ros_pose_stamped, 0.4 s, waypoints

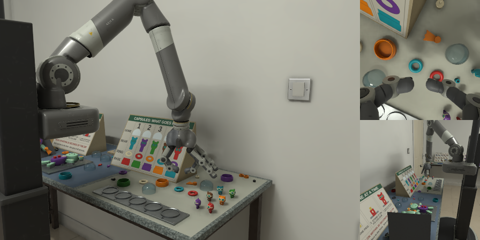R 421 -217 79, 10 7 -99, 51 -86 -1, 19, tips 0 -22 158, 30 125 157, 0 20 161, -30 124 157. Base. Camera -376 -929 441, 73 67 -15, 67 -74 1
pose: {position: {x: 0.4205, y: -0.2167, z: 0.0792}, orientation: {x: -0.962, y: -0.266, z: -0.059, w: 0.019}}
gripper: {position: 0.0194}
thumb: {thumb_x: 0.0000, thumb_y: -0.0224, thumb_z: 0.1577}
index: {index_x: 0.0303, index_y: 0.1245, index_z: 0.1567}
middle: {middle_x: 0.0000, middle_y: 0.0203, middle_z: 0.1605}
ring: {ring_x: -0.0303, ring_y: 0.1244, ring_z: 0.1568}
base: {forward: 0.0000, left: 0.0000, turn_left: 0.000}

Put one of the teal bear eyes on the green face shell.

pose: {position: {x: 0.4509, y: -0.3222, z: 0.0658}, orientation: {x: -0.933, y: -0.354, z: -0.061, w: 0.022}}
thumb: {thumb_x: 0.0000, thumb_y: -0.0224, thumb_z: 0.1573}
index: {index_x: 0.0303, index_y: 0.1247, index_z: 0.1565}
middle: {middle_x: 0.0000, middle_y: 0.0204, middle_z: 0.1604}
ring: {ring_x: -0.0303, ring_y: 0.1243, ring_z: 0.1570}
